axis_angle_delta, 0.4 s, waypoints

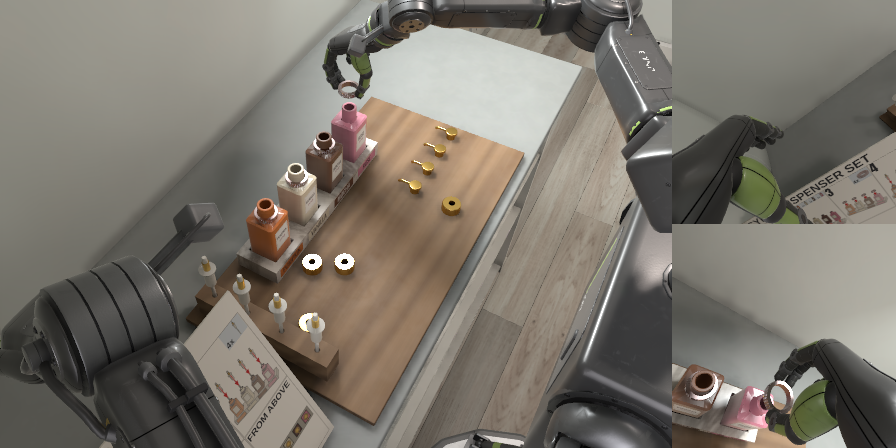R 592 -319 208, 0 0 -100, 98 -18 0, 32, tips 15 23 124, 24 70 125, 7 71 125, -10 43 56, -22 41 51. L 467 354 411, 0 0 -100, -100 0 0, 96, tips 15 12 123, 21 -106 124, 4 -106 125, -13 -107 122, -28 -104 102. Base. Camera 158 455 920, 32 -54 -78, -86 -51 -1

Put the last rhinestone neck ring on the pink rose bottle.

right position: 0.3 -0.5 0.1; gripper: 1.8; thumb: 0.1 0.6 -0.1; index: -0.1 -0.2 0.0; middle: 0.0 -0.5 -0.1; ring: 0.0 0.0 0.1; little: 0.1 0.0 0.0
left position: 0.0 0.0 0.0; rotation: -0.98 -0.18 -0.01 0.1; thumb: 0.0 0.0 0.0
base: 0.0 0.0 0.0
